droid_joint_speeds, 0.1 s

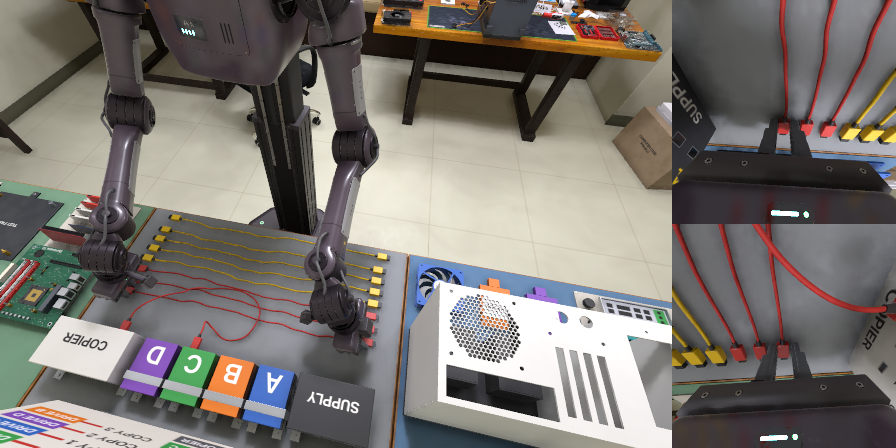R joints 20 7 -29 62 5 -82 105, 526 -193 767, 3 -30 -95, 99 10 0, 20. L joints 9 16 -5 67 25 -76 72, 472 435 767, -3 39 -92, -100 -7 0, 17. Torso joints 839. Base. Camera 688 423 1540, -55 -16 -82, -29 96 1

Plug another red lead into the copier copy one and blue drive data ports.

[0.01, 0.00, 0.00, -0.01, 0.00, 0.00, 0.00, 1.00, 0.01, 0.00, -0.01, -0.01, 0.00, 0.00, 0.00, 1.00, -0.001, 0.000, 0.000, 0.00]
